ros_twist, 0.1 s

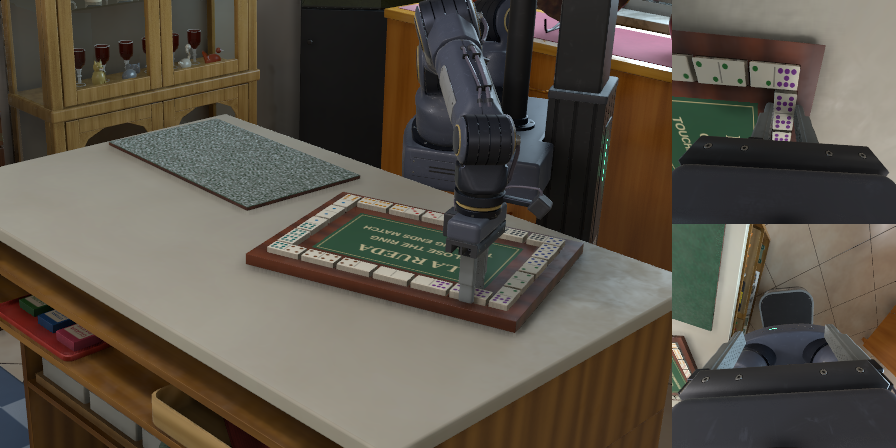R 308 3 316, 0 0 -100, 0 -100 0, 110. L -140 773 34, 1 0 -100, 13 99 0, 27. Base. Camera -447 2178 713, 32 -87 -38, -93 -35 3

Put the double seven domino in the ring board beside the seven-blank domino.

right_twist: {linear: {x: 0.000, y: 0.000, z: 0.000}, angular: {x: 0.00, y: 0.00, z: 0.00}}
right_gripper: {position: 0.110}
left_twist: {linear: {x: -0.002, y: -0.001, z: -0.007}, angular: {x: 0.00, y: 0.00, z: 0.00}}
left_gripper: {position: 0.015}
cmd_vel: {linear: {x: 0.000, y: 0.000}, angular: {z: 0.00}}
